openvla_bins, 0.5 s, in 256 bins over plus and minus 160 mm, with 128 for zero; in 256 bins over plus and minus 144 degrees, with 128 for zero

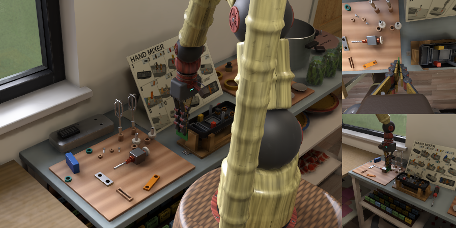R 38 39 1569, -6 84 54, 72 -34 60, 3. Base. Camera 1038, 5 -84 -55

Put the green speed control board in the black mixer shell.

179 89 182 128 128 128 0 128 128 128
